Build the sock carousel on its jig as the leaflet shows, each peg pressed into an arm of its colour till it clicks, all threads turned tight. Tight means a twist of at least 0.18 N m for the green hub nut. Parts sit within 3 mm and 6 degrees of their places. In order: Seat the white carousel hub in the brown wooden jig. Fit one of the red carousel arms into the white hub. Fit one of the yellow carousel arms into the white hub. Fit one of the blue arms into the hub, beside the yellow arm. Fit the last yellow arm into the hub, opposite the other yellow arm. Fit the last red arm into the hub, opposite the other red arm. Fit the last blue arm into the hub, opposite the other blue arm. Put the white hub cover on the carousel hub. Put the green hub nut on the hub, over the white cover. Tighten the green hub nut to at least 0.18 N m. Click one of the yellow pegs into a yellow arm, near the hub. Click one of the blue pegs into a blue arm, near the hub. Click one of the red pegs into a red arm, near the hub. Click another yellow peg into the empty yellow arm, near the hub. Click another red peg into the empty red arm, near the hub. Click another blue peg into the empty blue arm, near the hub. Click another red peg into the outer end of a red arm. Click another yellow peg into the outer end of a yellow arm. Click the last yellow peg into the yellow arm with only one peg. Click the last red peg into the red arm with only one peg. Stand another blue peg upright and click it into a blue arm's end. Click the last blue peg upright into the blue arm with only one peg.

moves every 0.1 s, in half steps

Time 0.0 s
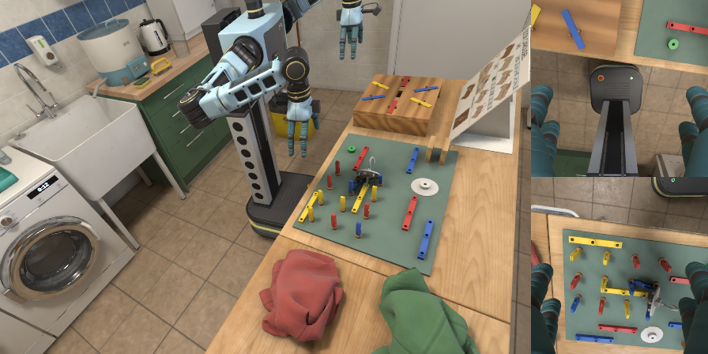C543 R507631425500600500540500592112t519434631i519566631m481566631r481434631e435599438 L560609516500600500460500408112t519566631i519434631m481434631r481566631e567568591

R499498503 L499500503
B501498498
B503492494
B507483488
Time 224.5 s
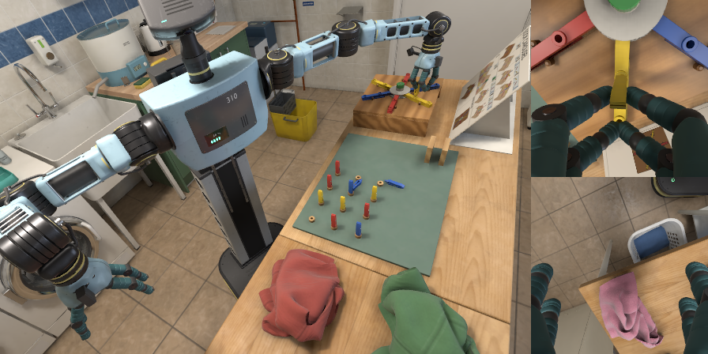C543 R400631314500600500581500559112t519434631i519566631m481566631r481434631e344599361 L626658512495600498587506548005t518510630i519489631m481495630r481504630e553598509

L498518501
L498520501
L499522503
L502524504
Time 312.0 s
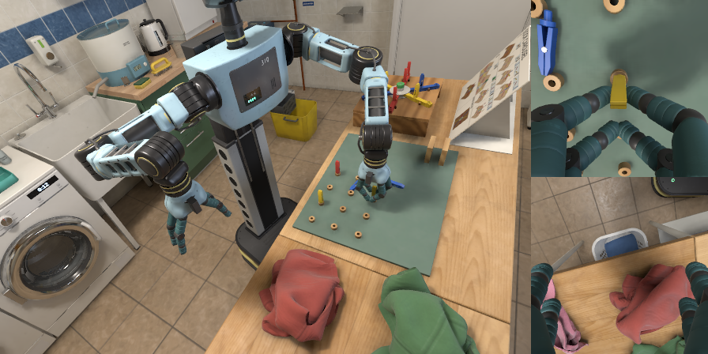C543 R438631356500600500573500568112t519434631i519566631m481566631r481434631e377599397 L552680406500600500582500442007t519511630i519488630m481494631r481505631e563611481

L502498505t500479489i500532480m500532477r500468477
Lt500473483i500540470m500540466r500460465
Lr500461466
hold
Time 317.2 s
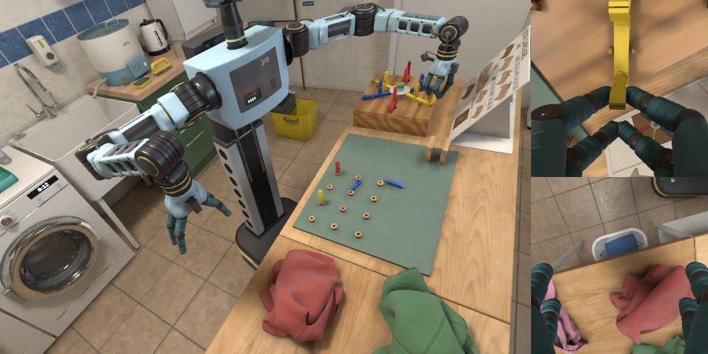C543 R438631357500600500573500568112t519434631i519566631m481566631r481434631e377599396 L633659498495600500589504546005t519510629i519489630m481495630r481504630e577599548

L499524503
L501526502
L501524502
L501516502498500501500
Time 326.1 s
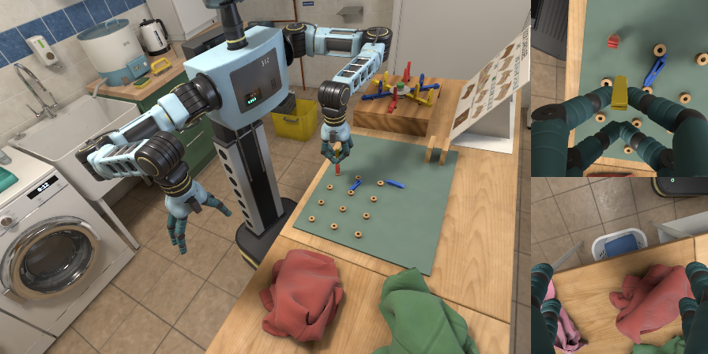C543 R438631356500600500573500568112t519434631i519566631m481566631r481434631e377599396 L532659435500600499594500467005t518511629i519490630m481496630r481505630e574603496

L597464636504470500500
L596470638504470500500
L594474642502470499500
L592474643502470499500e494478674
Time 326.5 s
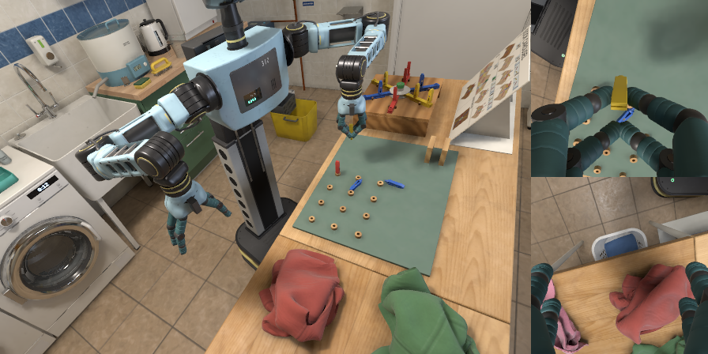C543 R438631356500600500573500568112t519434631i519566631m481566631r481434631e377599396 L549654458500600499599500484005t518511629i519490630m481496630r481505630e581600524

L588474644502468499500
L585474646504468500500
L581476648504468500500
L579476649504470500500
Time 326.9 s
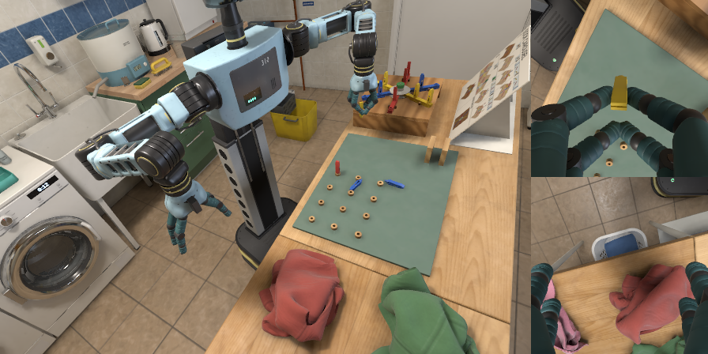C543 R438631357500600500573500568112t519434631i519566631m481566631r481434631e377599396 L563649482500600499600500502005t518511629i519490630m481496630r481505630e574597555

L578474651503470501500
L574474653503468501500
L571474655502468499500t501474485i500540469e383498609
L569476655502468499500e386504587
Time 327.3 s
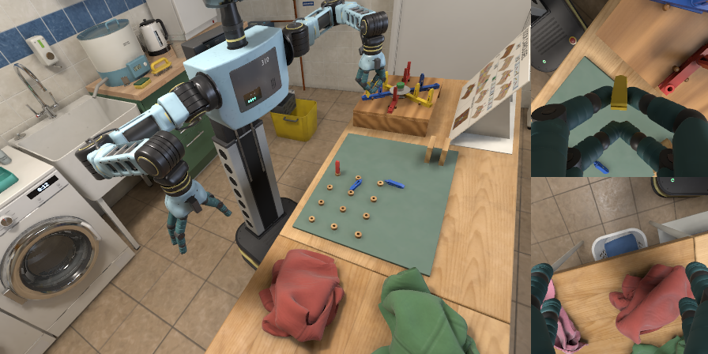C543 R438631357500600500573500568112t519434631i519566631m481566631r481434631e377599396 L576645508500600499598500520005t519511629i519490630m481496630r481505630e556596579

L565476655502470499500e388506567
L563478656502470499500e401504552
L559490658504470498500e411504541
L555510659504470498500e421502530
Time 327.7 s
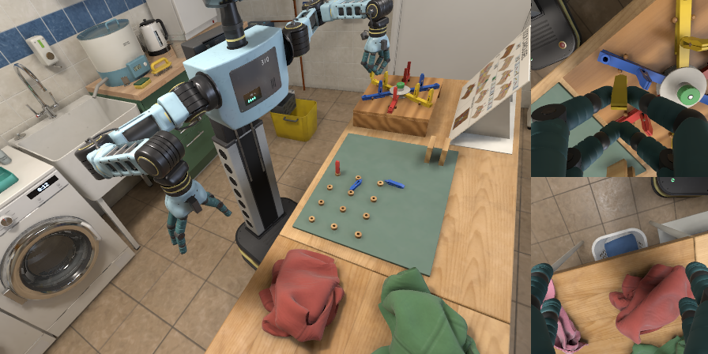C543 R439631357500600500573500568112t519434631i519566631m481566631r481434631e377599396 L587642534500600499593500537005t519511629i519490630m481496630r481505630e538597589

L550532653503470501500e436502523
L544550645503472501500e448500517
L534558617502478499500e466500511
L522562576504486498500e479500507
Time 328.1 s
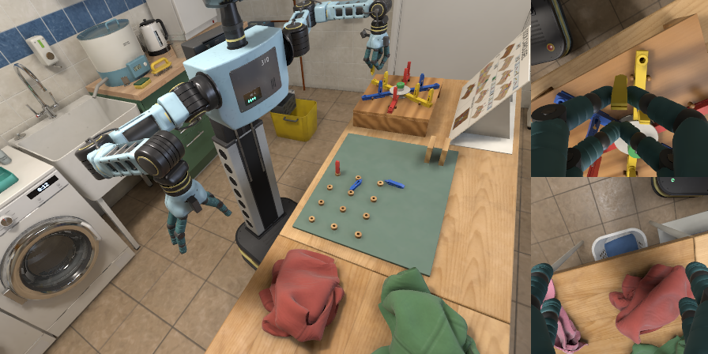C543 R439631357500600500573500568112t519434631i519566631m481566631r481434631e377599396 L594649554499600499587502550005t519511629i519490630m481496630r481505630e528597592

L509550540e491500504
L503530516e496504500
Le498500501
hold
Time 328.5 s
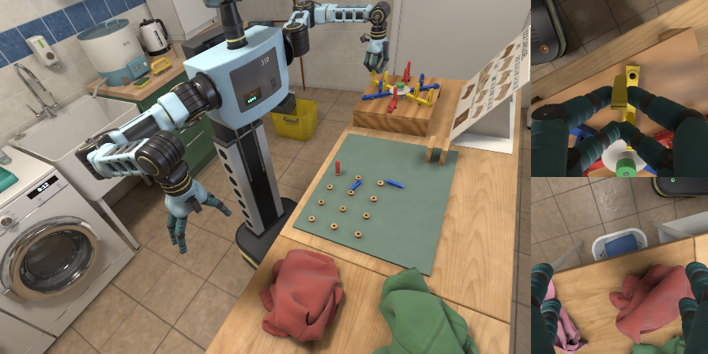C543 R439631357500600500573500568112t519434631i519566631m481566631r481434631e377599396 L595655559500600500585500552005t519511629i519490630m481496630r481505630e527598592

hold
hold
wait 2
Lt499474485i501540468
L497500499
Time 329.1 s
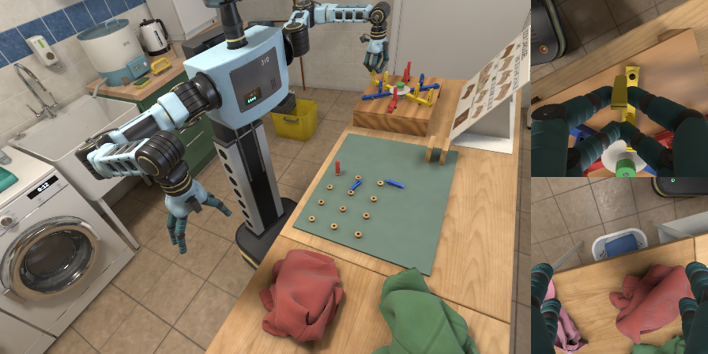C543 R439631357500600500573500568112t519434631i519566631m481566631r481434631e377599396 L595655559500600500585500552005t518511629i519490630m481496630r481505630e527597592

hold
hold
hold
L506502504499500503500
L515504509
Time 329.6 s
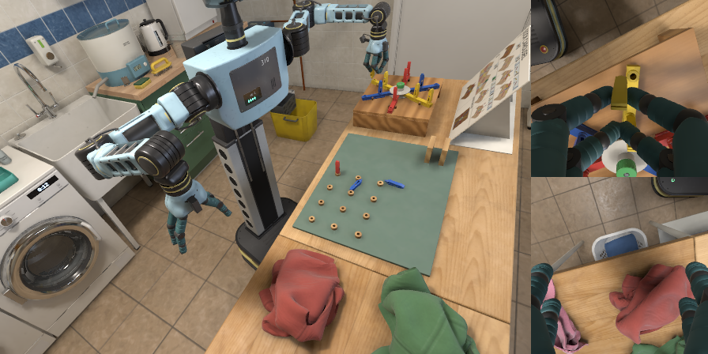C543 R438631357500600500573500568112t519434631i519566631m481566631r481434631e377599396 L595656559499600500585500552005t518511629i519490630m481496630r481505630e527597592

L520506511498500505500
L520508511498500505500
L512508508
L506506504
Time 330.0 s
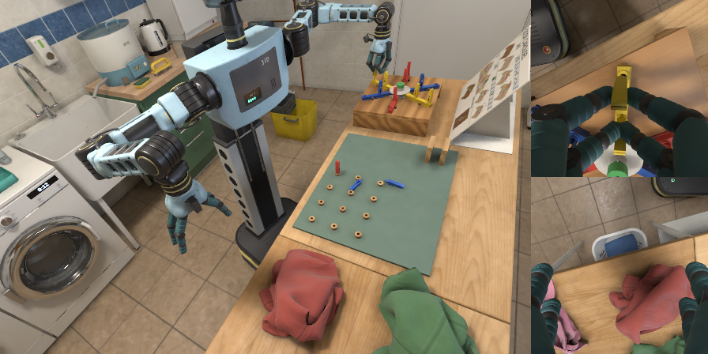C543 R439631357500600500573500568112t519434631i519566631m481566631r481434631e377599396 L599657561496600499585504552005t518511629i519490630m481496630r481505630e531597591

L501506502
L499506503
L498510501
L498514501
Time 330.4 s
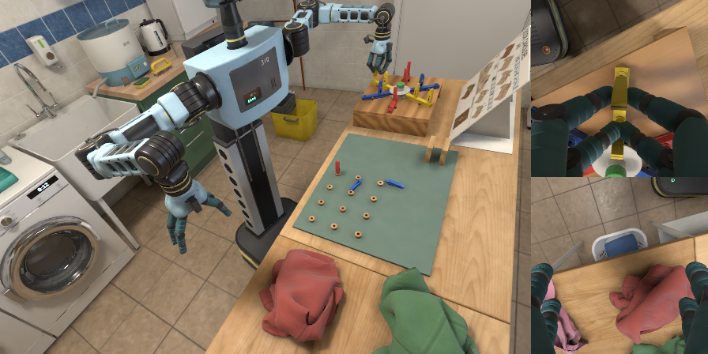C543 R439631357500600500573500568112t519434631i519566631m481566631r481434631e377599396 L599658561496600499585504552005t518511629i519490630m481496630r481505630e531597591

L498516501
L498520501
L501522502
L501526502e504508498
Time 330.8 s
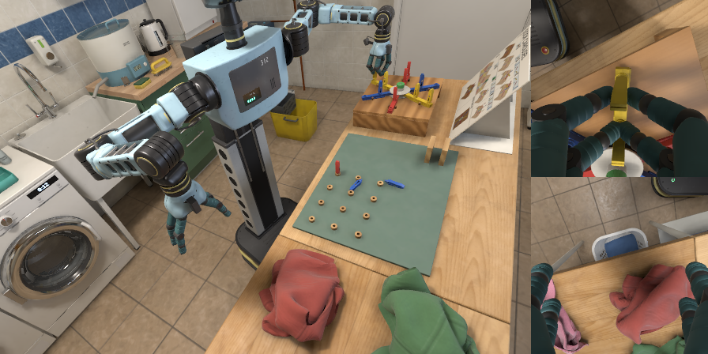C543 R438631356500600500573500568112t519434631i519566631m481566631r481434631e377599396 L599660561496600500585503552005t518511629i519490630m481496630r481505630e531597591

Le502508499
hold
Lt501474484i500539470
hold
hold
